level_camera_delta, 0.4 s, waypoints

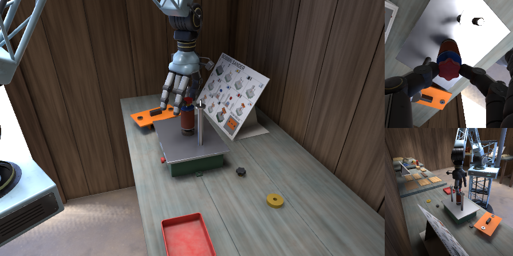R -21 416 903, 0 100 0, -60 0 -80, 30, tips 0 -28 176, 30 98 175, 0 26 178, -30 97 176. Camera 663, 0 52 86, 100 1 0

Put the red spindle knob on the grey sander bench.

R499497501500500500485t500516495i500496501m500473489r500498501
